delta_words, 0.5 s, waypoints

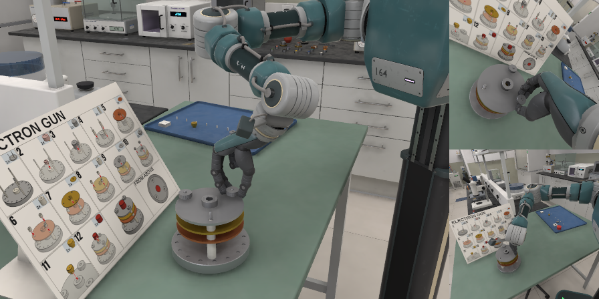R 13 402 716, 1 100 -1, -80 1 60, 21, tips 16 27 125, 25 63 126, 7 64 126, -10 43 56, -22 42 51. Base. Camera 523, 0 41 91, 100 1 0

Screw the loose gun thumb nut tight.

R right 2 ccw 19 open 11t500497500i499508500m499508499r500498508l501497505 B500500500
